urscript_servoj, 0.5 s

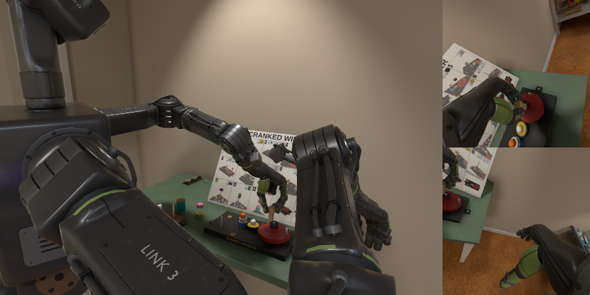R joints 41 76 -29 125 64 -79 42, 433 -332 967, -1 0 -100, 100 1 -1, 96, tips 15 -12 123, 21 106 124, 4 106 125, -13 107 122, -28 104 102. L joints 94 13 -100 95 58 -67 74, 512 -57 911, -2 0 -100, -96 29 2, 14, tips 16 -33 125, 24 -62 125, 6 -61 125, -10 -43 56, -22 -42 51. Torso joints 378. Base. Camera 17 -589 1264, 52 82 -24, 85 -53 -1
servoj([0.7107, 1.3221, -0.5032, 2.1884, 1.1156, -1.3798, 0.7297]) # right
rq_move(0) # right
set_thumb([0.015, -0.012, 0.123]) # right
set_index([0.021, 0.106, 0.124]) # right
set_middle([0.004, 0.106, 0.125]) # right
set_ring([-0.013, 0.107, 0.122]) # right
set_little([-0.028, 0.104, 0.102]) # right
servoj([1.6464, 0.2273, -1.7475, 1.6526, 1.0198, -1.1695, 1.2993]) # left
rq_move(219) # left
set_thumb([0.016, -0.033, 0.125]) # left
set_index([0.024, -0.062, 0.125]) # left
set_middle([0.006, -0.061, 0.125]) # left
set_ring([-0.010, -0.043, 0.056]) # left
set_little([-0.022, -0.042, 0.051]) # left
set_torso([0.378])
set_base([0.000, 0.000, 0.0000])

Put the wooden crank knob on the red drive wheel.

servoj([0.7154, 1.3199, -0.5023, 2.1903, 1.1171, -1.3861, 0.7307]) # right
servoj([1.6328, 0.0871, -1.7337, 1.4260, 1.0443, -1.1709, 1.2642]) # left
rq_move(255) # left
set_thumb([0.017, -0.048, 0.120]) # left
set_index([0.023, -0.055, 0.123]) # left
set_middle([0.006, -0.055, 0.123]) # left
set_ring([-0.011, -0.043, 0.056]) # left
set_little([-0.021, -0.041, 0.051]) # left
set_base([0.000, 0.000, -0.0004])
